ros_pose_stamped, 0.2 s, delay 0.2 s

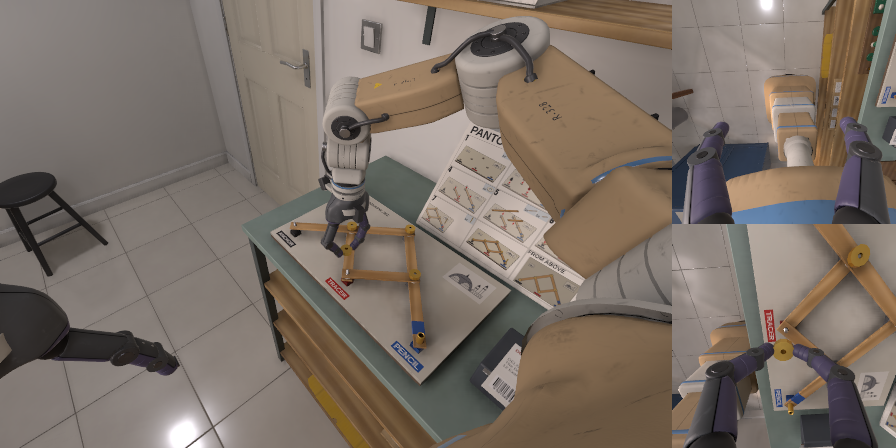R 436 -384 134, 0 0 -100, -11 -99 0, 19, tips 0 -19 145, 0 17 146. L 283 48 350, -1 0 -100, 0 -100 0, 126, tips 0 75 146, 0 -74 147. Base. Head -40 42. Camera 81 -56 641, 57 -48 -67, -64 -77 0
right_pose: {position: {x: 0.4358, y: -0.3844, z: 0.1339}, orientation: {x: 0.999, y: -0.053, z: 0.000, w: 0.002}}
right_gripper: {position: 0.0192}
right_thumb: {thumb_x: 0.0000, thumb_y: -0.0189, thumb_z: 0.1454}
right_index: {index_x: 0.0000, index_y: 0.0169, index_z: 0.1463}
left_pose: {position: {x: 0.2832, y: 0.0482, z: 0.3500}, orientation: {x: -1.000, y: -0.001, z: 0.004, w: 0.002}}
left_gripper: {position: 0.1261}
left_thumb: {thumb_x: 0.0000, thumb_y: 0.0745, thumb_z: 0.1460}
left_index: {index_x: 0.0000, index_y: -0.0740, index_z: 0.1466}
base: {forward: 0.0000, left: 0.0000, turn_left: 0.000}
head: {pan: -0.700, tilt: 0.735}

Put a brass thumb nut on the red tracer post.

right_pose: {position: {x: 0.4331, y: -0.3879, z: 0.0965}, orientation: {x: 0.999, y: -0.053, z: 0.000, w: 0.002}}
right_gripper: {position: 0.0044}
right_thumb: {thumb_x: 0.0000, thumb_y: -0.0091, thumb_z: 0.1419}
right_index: {index_x: 0.0000, index_y: 0.0027, index_z: 0.1410}
left_pose: {position: {x: 0.2840, y: 0.0480, z: 0.3497}, orientation: {x: -1.000, y: -0.001, z: 0.005, w: 0.002}}
base: {forward: 0.0001, left: 0.0000, turn_left: 0.000}
head: {pan: -0.698, tilt: 0.735}
